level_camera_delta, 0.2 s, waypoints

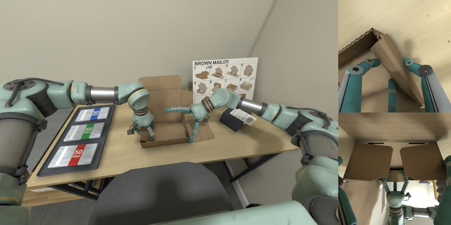R 48 449 366, -81 58 -12, -16 -41 -90, 142, tips 0 -109 127, 93 54 130, -93 54 130. L -119 489 337, 0 100 0, -99 0 -14, 59, tips 0 30 152, 33 -27 148, -31 -26 147. Base. Camera 527, 0 72 70, 100 0 0

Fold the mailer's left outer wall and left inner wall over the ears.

R485500498501500499500t500500500i502501498m498501498 L497506499500500501485t500480494i496516499m503514499 B500500500
